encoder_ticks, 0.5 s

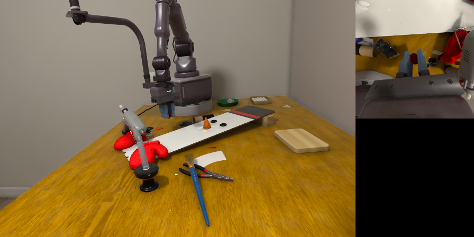R joints 51 40 -1 119 2 21 -53, 216 -272 828, 0 0 -100, 0 -100 0, 15. Camera 856 -661 1023, -80 54 -28, 58 81 -10
2623,2498,2034,3402,2073,2291,1440,15

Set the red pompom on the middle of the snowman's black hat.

2605,2480,2032,3413,2075,2299,1453,15
